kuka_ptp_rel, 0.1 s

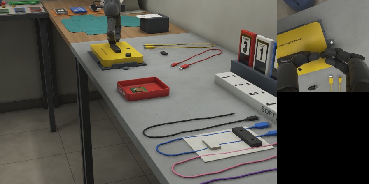R joints -39 126 37 113 -71 22 116, 669 -445 890, -1 1 -100, 92 40 0, 13, tips 0 -20 158, 15 14 159, -15 17 160. Torso joints 499. Base. Camera -636 -1195 1278, 83 41 -37, 44 -90 -1

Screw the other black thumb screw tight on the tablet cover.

PTP_REL {A1 0.58, A2 0.40, A3 -1.02, A4 0.01, A5 0.77, A6 0.27, A7 -10.02}
GRIP(17.0)
SET_thumb({thumb_x 0.0, thumb_y 1.4, thumb_z 0.8})
